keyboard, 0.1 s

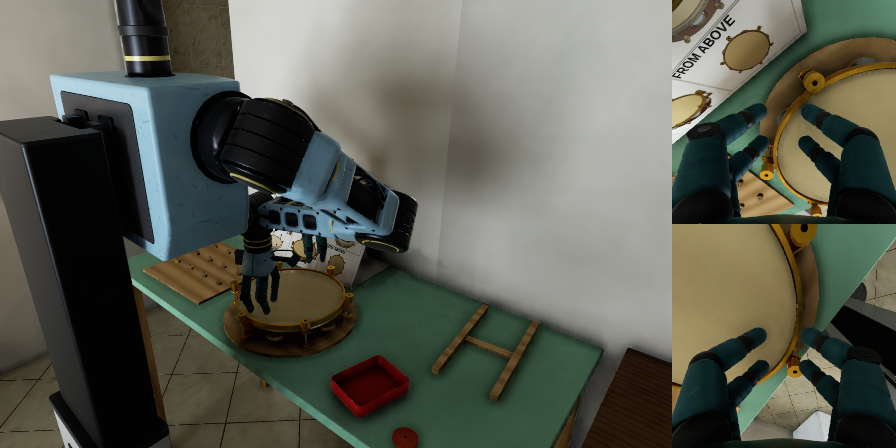R -166 544 861, 0 100 1, -19 1 -98, 31, tips 19 -24 131, 19 23 131, -19 24 131, -19 -24 131. L -60 543 1101, 0 100 0, 18 0 -98, 31, tips 18 24 131, 19 -24 131, -19 -23 131, -19 23 131. Base. Camera 651, 0 38 92, 100 0 0

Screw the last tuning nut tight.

R> d7 s2 q12 x1 L> a5 w1 q12 x1
